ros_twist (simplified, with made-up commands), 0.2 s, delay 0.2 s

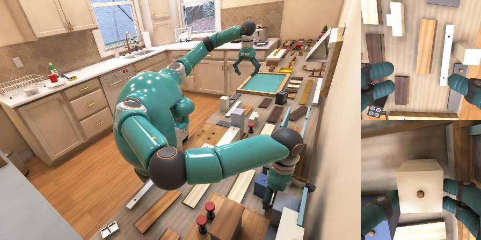R 528 -287 85, 0 0 -100, -38 -93 0, 43, tips 0 -30 145, 12 30 146, -12 30 146. L 401 361 278, 0 -1 -100, -96 28 0, 57, tips 0 38 135, 12 -36 136, -12 -36 137. Base. Camera 439 -715 639, -35 79 -51, 93 33 -13

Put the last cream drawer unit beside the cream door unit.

right_twist: {linear: {x: -0.074, y: 0.155, z: 0.190}, angular: {x: 0.00, y: -0.01, z: 0.20}}
right_gripper: {position: 0.028}
right_thumb: {thumb_x: 0.000, thumb_y: 0.000, thumb_z: 0.000}
right_index: {index_x: 0.000, index_y: 0.000, index_z: 0.000}
right_middle: {middle_x: 0.000, middle_y: 0.000, middle_z: 0.000}
left_twist: {linear: {x: 0.000, y: 0.000, z: 0.000}, angular: {x: 0.00, y: 0.00, z: 0.00}}
left_gripper: {position: 0.058}
left_thumb: {thumb_x: 0.000, thumb_y: 0.000, thumb_z: 0.000}
left_index: {index_x: 0.000, index_y: 0.000, index_z: 0.000}
left_middle: {middle_x: 0.000, middle_y: 0.000, middle_z: 0.000}
cmd_vel: {linear: {x: 0.000, y: 0.000}, angular: {z: 0.00}}
